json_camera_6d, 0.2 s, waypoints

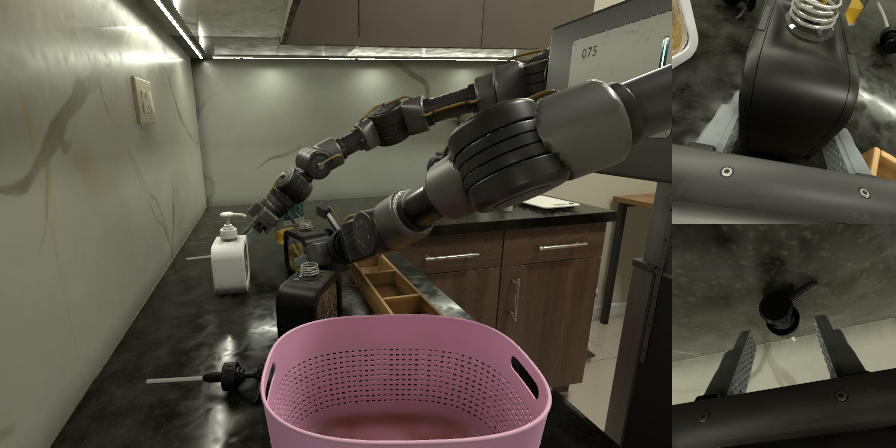R -251 52 997, -68 73 2, 21 23 -95, 56. L -50 79 854, -49 25 84, 83 -16 53, 64. Camera 331, -3 -97 -25
{"right": {"position": [-0.251, 0.052, 0.997], "rotation": [0.699, 0.644, 0.312, 0.212, 0.230, -0.950], "gripper": 0.056}, "left": {"position": [-0.050, 0.079, 0.854], "rotation": [-0.269, -0.954, 0.133, 0.832, -0.161, 0.531], "gripper": 0.064}}

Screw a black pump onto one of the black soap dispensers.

{"right": {"position": [-0.268, 0.070, 0.998], "rotation": [0.698, 0.644, 0.313, 0.211, 0.232, -0.949], "gripper": 0.053}, "left": {"position": [-0.050, 0.080, 0.854], "rotation": [-0.270, -0.954, 0.133, 0.832, -0.161, 0.531], "gripper": 0.024}}
